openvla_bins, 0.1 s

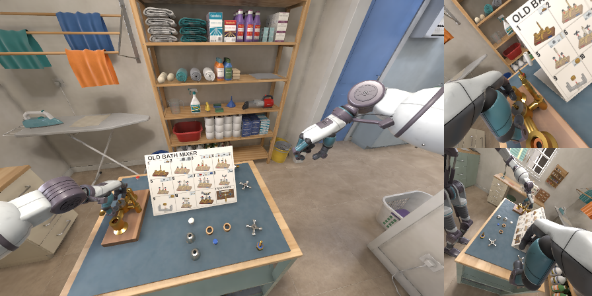R 325 42 563, 0 81 59, -100 3 -4, 16, tips 24 33 133, 26 84 135, 8 54 93. L -460 250 668, 0 81 59, 4 59 -81, 24, tips 24 -27 133, 25 -89 135, 9 -54 92. Base. Camera 709, 0 -81 -59

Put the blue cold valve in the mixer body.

120 140 127 128 124 126 43 128 128 128 128 128 128 128 128 128 127 117 118 128 129 129 51 128 128 128 128 128 128 128 128 128 128 128 128
